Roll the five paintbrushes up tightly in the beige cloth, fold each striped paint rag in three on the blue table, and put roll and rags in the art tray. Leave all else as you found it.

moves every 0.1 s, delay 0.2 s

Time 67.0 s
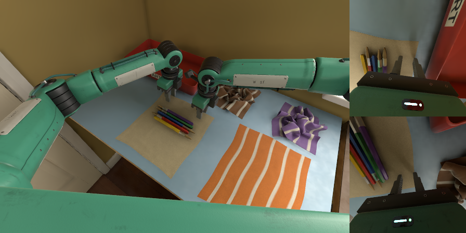C554 R528642349500600500561500579030e610563314 L495641373500600500558500582030e415591325 E504554

R500502499
R500502499 L499501499
R500502499 L500501499
hold
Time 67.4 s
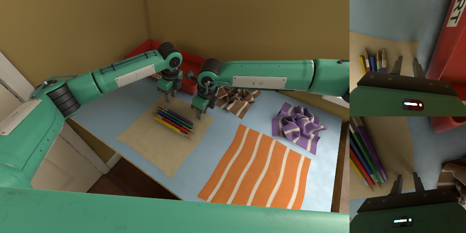C554 R528643349500600500561500579030e610564314 L495642373500600500558500582030e414592325 E504554

hold
R500501499
R500502499
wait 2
R499502498500501500494 L500500498500500500494
R499502497 L499500497
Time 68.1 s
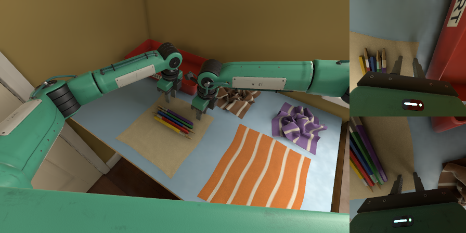C554 R528643349500600500561500579030e610564314 L495642373500600500558500582030e415592325 E504554

R498502496 L498500497
R498502496 L498500497500500501494
R498502496 L498500497
R499502496 L498500497500500500494
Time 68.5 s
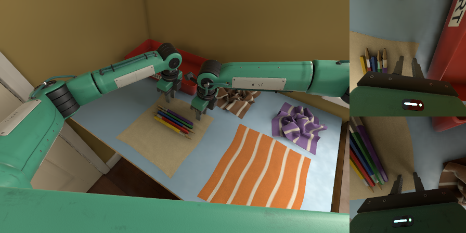C554 R527643348500600500562500578030e610564315 L495642372500600500558500582018e414592325 E504554

R498502496 L498500497
R498502496500500500494 L498500497500500500496
R498502496 L497500497
R499501496500500500494 L497500497500500500497
